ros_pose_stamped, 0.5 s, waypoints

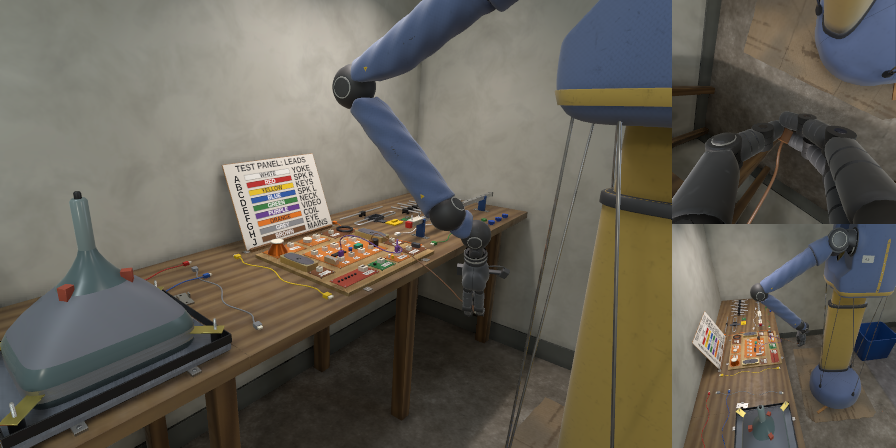R -51 -419 643, -32 -11 -94, 84 42 -34, 0, tips 0 -12 176, 15 3 175, -15 15 179. Base. Camera 960 195 1232, -59 -75 -29, -78 62 0
pose: {position: {x: -0.0511, y: -0.4194, z: 0.6432}, orientation: {x: -0.524, y: -0.834, z: 0.133, w: 0.111}}
gripper: {position: 0.0000}
thumb: {thumb_x: 0.0000, thumb_y: -0.0115, thumb_z: 0.1765}
index: {index_x: 0.0152, index_y: 0.0032, index_z: 0.1753}
middle: {middle_x: -0.0152, middle_y: 0.0146, middle_z: 0.1788}
base: {forward: 0.0000, left: 0.0000, turn_left: 0.000}

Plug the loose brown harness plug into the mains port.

pose: {position: {x: -0.0532, y: -0.4067, z: 0.6375}, orientation: {x: -0.524, y: -0.834, z: 0.133, w: 0.111}}
thumb: {thumb_x: 0.0000, thumb_y: -0.0086, thumb_z: 0.1755}
index: {index_x: 0.0152, index_y: 0.0073, index_z: 0.1763}
middle: {middle_x: -0.0152, middle_y: 0.0044, middle_z: 0.1747}
base: {forward: 0.0000, left: 0.0001, turn_left: 0.000}
